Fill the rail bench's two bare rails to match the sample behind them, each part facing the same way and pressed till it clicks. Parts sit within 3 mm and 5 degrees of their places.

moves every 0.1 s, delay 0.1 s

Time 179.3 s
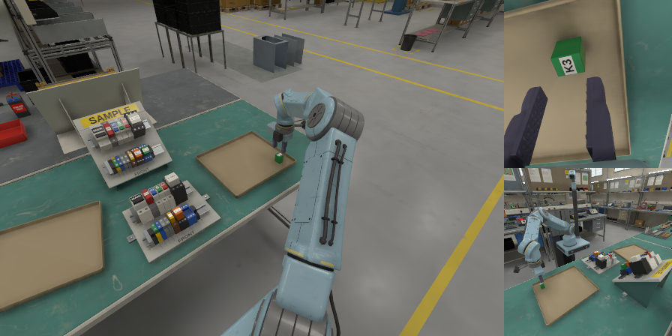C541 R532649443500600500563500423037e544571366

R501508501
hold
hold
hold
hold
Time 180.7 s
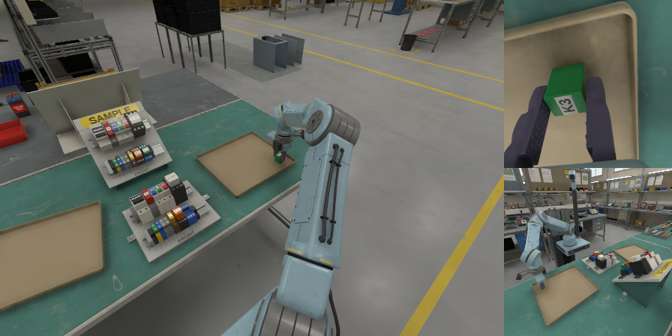C541 R531660443500600500563500422028e545578369

hold
hold
hold
R500494500
R499487499
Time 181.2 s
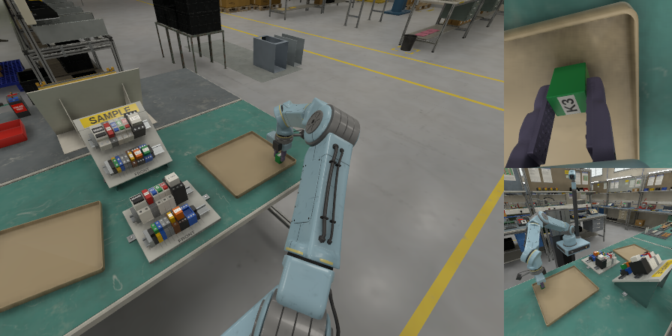C541 R531659444500600500563500422027e545578370

R491480492
R482477483
R473479474
R468484469e493471483
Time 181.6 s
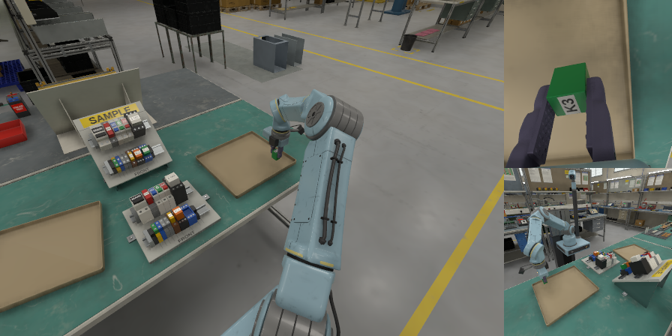C541 R526651439500600501563500422027e544571366

R464488466e491473483
R462491465e488475484
R462493464e486477485
R462494464e485479485
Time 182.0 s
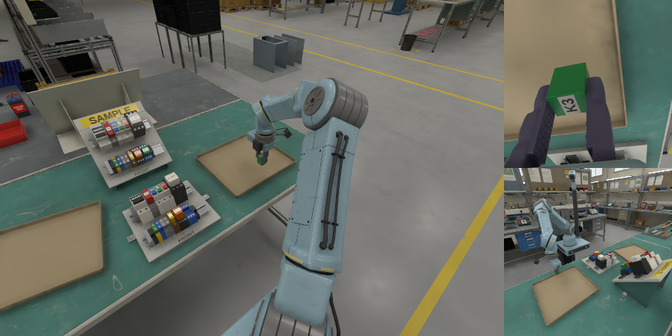C541 R510646424500600500563500422027e540559358

R462494464e485481486
R461494464
R462494464
R462494464
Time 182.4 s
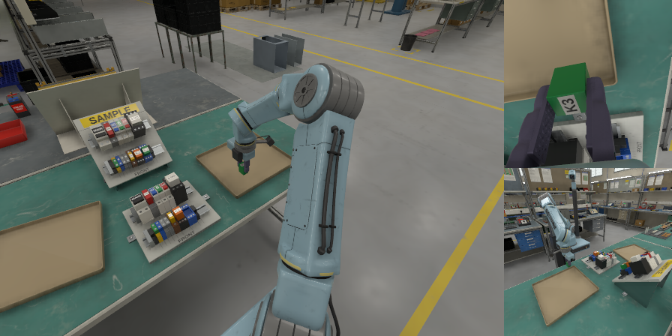C541 R494644408500600501563500422027e533550352

R461493464
R462493464
R462494464
R463495464
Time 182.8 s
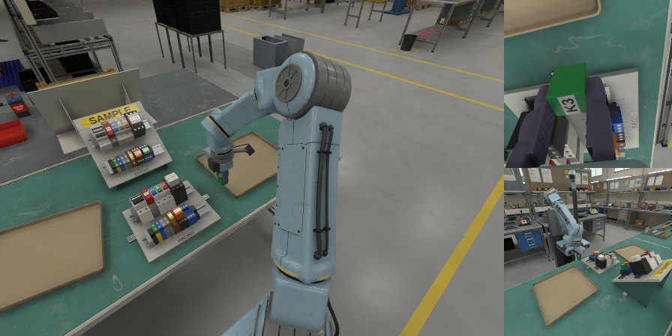C541 R477641393500600500563500422027e524543346

R463496464
R463498466e480495493
R467502469e481498497
R472506474500499500500e482500498
